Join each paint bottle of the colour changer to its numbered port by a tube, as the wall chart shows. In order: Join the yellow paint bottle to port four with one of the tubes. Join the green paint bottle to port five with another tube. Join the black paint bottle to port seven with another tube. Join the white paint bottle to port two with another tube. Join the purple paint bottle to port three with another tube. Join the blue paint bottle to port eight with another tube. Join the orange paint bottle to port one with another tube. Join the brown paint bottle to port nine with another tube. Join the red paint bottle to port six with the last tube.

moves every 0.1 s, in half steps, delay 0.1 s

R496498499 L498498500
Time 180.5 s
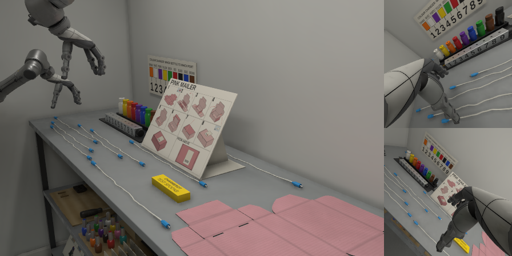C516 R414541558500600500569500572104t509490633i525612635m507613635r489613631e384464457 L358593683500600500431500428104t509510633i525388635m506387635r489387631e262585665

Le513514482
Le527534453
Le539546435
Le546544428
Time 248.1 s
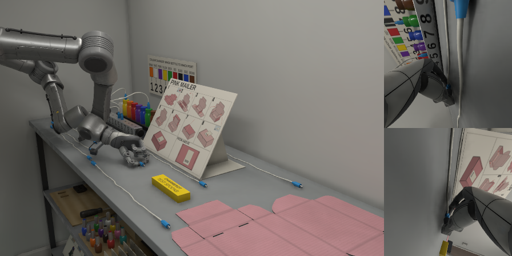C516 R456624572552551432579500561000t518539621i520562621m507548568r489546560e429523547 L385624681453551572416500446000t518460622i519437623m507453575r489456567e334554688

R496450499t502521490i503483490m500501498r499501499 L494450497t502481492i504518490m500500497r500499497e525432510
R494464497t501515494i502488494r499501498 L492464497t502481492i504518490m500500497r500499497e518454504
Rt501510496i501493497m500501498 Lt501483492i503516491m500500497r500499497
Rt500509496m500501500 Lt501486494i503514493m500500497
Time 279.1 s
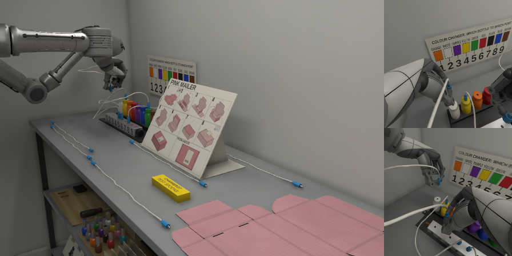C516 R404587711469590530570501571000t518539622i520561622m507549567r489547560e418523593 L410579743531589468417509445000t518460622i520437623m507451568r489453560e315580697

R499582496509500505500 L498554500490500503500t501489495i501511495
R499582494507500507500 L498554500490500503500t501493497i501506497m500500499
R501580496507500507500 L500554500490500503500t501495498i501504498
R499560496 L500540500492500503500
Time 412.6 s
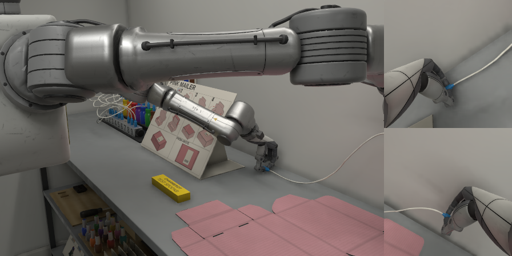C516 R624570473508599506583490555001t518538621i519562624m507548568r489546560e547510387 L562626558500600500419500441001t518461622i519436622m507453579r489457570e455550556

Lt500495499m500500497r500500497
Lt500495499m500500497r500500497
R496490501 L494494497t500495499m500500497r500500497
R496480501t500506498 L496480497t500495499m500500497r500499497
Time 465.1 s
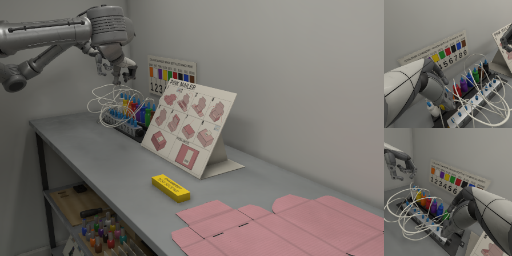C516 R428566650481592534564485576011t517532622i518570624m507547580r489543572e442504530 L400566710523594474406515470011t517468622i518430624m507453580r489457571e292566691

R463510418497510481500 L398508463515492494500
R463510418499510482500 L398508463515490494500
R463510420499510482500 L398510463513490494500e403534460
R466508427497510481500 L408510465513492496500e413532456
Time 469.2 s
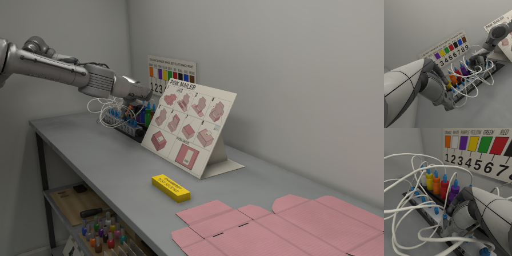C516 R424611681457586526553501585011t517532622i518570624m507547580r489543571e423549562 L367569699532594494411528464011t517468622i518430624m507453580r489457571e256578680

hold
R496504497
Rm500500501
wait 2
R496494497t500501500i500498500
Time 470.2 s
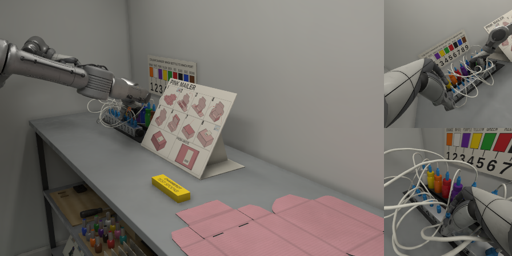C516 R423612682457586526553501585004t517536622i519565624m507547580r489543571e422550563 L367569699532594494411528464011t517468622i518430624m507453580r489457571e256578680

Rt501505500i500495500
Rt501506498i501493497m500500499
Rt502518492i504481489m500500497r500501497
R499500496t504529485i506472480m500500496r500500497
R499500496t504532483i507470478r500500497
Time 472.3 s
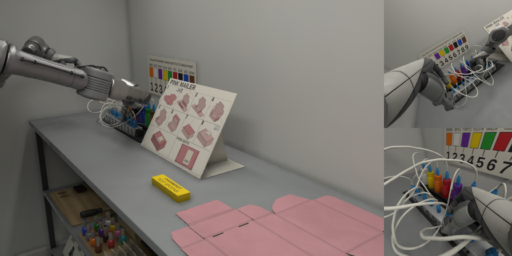C516 R423612682457586526553501585000t518540622i519562624m507548568r489547560e422551563 L367569699532594494411528464011t517468622i518430624m507453580r489457571e256578680

R498496498t504531483
Rt504531483
Rt504531484i507471479
Rt502523489i504478486m500499503r500499502
Rt500506497i501494496m500499506r500499506
Rt499494500i499506500m500497509r500497509
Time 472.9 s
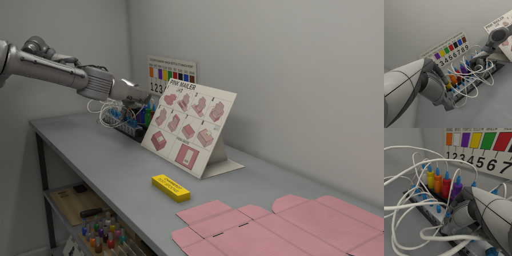C516 R423612682457586526553501585000t518539622i519562624m507547571r489546563e422551563 L367569699532594494411528464011t517468622i518430624m507453580r489457571e256578680

Rt499492500i499508500m500499508r500497508
Rt499492500i499508500r500499507
Rt499496500i499504500r500500505
Rt500499500i499500500m500501502r500500504
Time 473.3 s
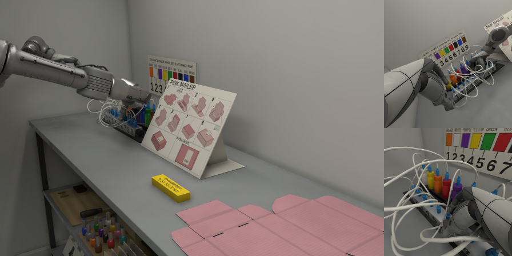C516 R423612682457586526553501585012t516531622i518571623m507546579r489543572e422550563 L367569699532594494411528464011t517468622i518430624m507453580r489457571e256578680

R501492494t500501500i500499500
R516464486
R532430476
R538412471r500500498
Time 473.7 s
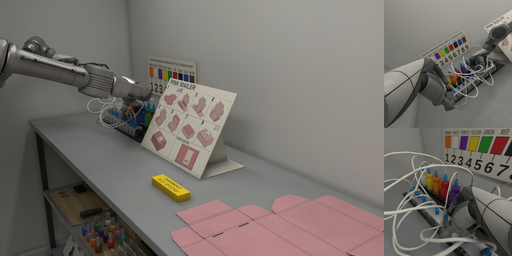C516 R427605680457586527553500584011t517531622i518570624m507547580r489543574e426546560 L367569700532594494411528464011t517468622i518430624m507453580r489457571e256578680

R539410469r500500497
R534406474500500498500
R527404480500502498500
R516402486501502496500
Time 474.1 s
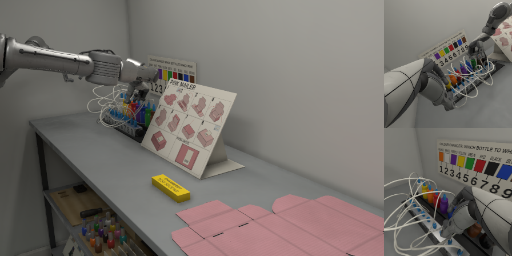C516 R434589675458587527554499584011t517531622i518570624m507547580r489543572e431537555 L367569699532594494411528464011t517468622i518430624m507453580r489457571e256578680

R508402489499502496500
R501400494499504494500
R499406496501504494500
R499438496501502496500
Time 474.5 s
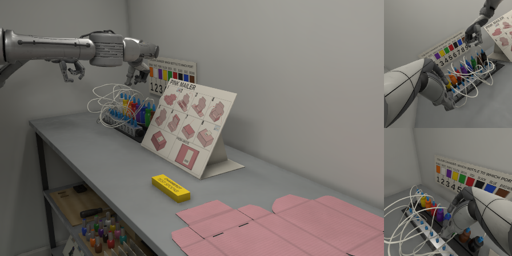C516 R436568674463588528556497583011t517531622i518570624m507547580r489543571e435523552 L367569699532594494411528464011t517468622i518430624m507453580r489457571e255578680

hold
hold
hold
R483502459501504492500e515466468 Le504500501
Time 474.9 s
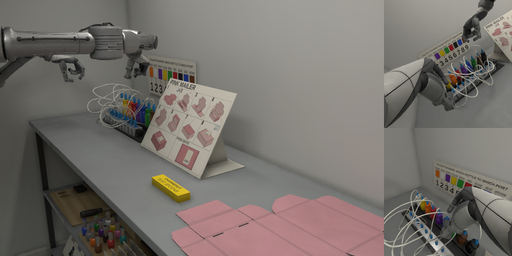C516 R436564674464589528557497582011t517531622i518570624m507547580r489543571e436518551 L367569699532594494411528464011t517468622i518430624m507453580r489457571e256578680

R467506419502510482500e526430431
R460506395501512480500e523422422
R460508395499512480500e515444435
R462510400499512480500e510458443
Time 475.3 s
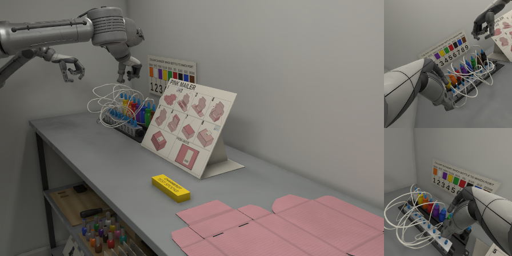C516 R429565656479592532562487577011t517532622i518570624m507547580r489543571e440503536 L366569699533594495411528464011t517468622i518430624m507453580r489457571e255578680

R461514402499512482500e510478445
R461512402499512482500
R461510402499512480500
R461510402499512480500
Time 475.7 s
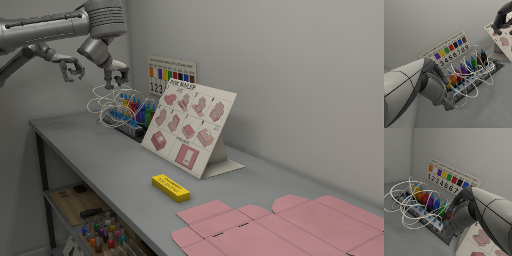C516 R422568636495594535566477571011t517532622i518570624m507547580r489543571e442500524 L367569699532594494411528464011t517468622i518430624m507453580r489457571e256578680

R464510408499512482500
R476506440500508488500
hold
hold
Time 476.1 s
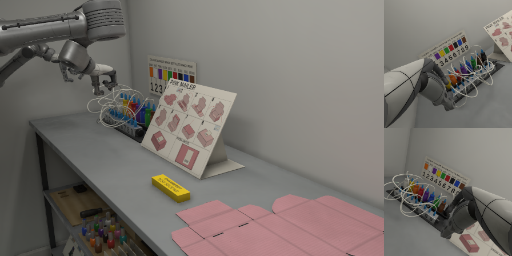C516 R418569624505593535568471567011t517532622i518570624m507547580r489543571e443501519 L367569699532594495411528464011t517468622i518430624m507453580r489457571e256578680

hold
hold
hold
hold
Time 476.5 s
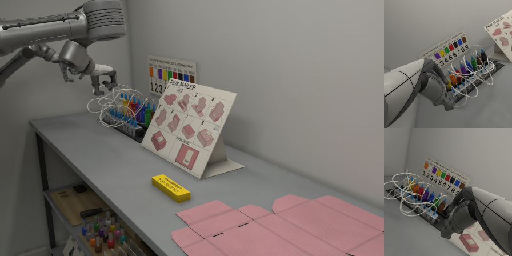C516 R418570624505594535568472567011t517532622i518570624m507547580r489543571e443501519 L367569699532594494411528464011t517468622i518430624m507453580r489457571e256578680

hold
hold
hold
hold
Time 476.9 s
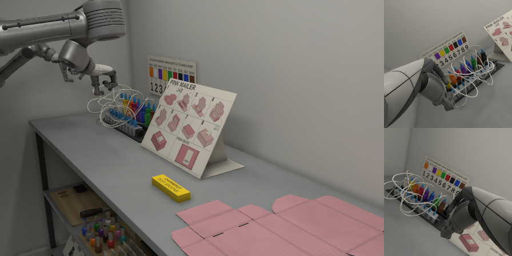C516 R418570624505594534568472567011t517532622i518570624m507547580r489543571e443501519 L367569699532594494411528464011t517468622i518430624m507453580r489457571e256578680

hold
hold
hold
hold
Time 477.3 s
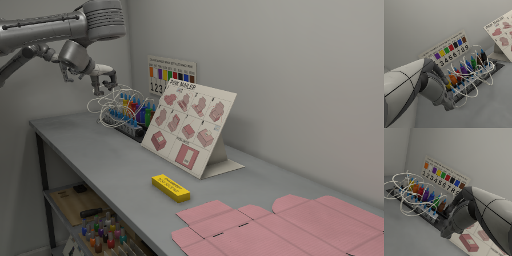C516 R418570624505594534568472567011t517532622i518570624m507547580r489543571e443501519 L367569699532594494411528464011t517468622i518430624m507453580r489457571e256578680

done
